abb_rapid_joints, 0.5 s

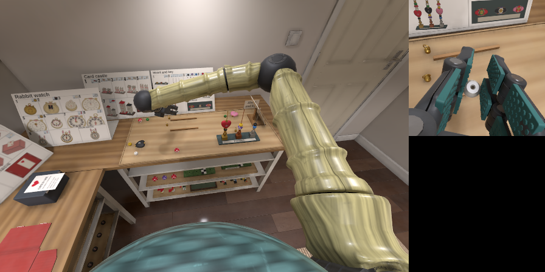R joints 103 12 72 98 57 93 117, 824 82 179, 66 -34 -66, -48 -88 -2, 19. Torso joints 577. Base. Head -7 45. Camera 131 -10 653, 70 -9 -71, -12 -99 0
MoveAbsJ [103.5,11.8,72.4,97.9,56.6,93.4,116.7], vmax, fine, tool0;
g_MoveTo 19.3;
Set_torso [577.4];
Set_base [0.0,0.0,0.0];
Set_head [-7.0,45.0];

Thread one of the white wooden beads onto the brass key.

MoveAbsJ [108.9,24.8,72.8,113.3,59.1,96.3,117.6], vmax, fine, tool0;
g_MoveTo 13.6;
Set_base [0.1,0.0,0.0];
